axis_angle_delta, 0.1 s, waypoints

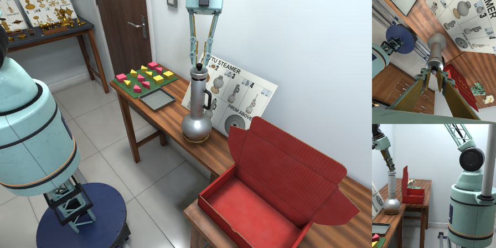R 592 -310 375, -33 -27 -91, 65 -76 0, 20. Camera 66 -814 744, 50 54 -68, 74 -67 1

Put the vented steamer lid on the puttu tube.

position: 0.0 0.0 -0.3; rotation: -0.64 -0.51 0.57 0.1; gripper: 1.1
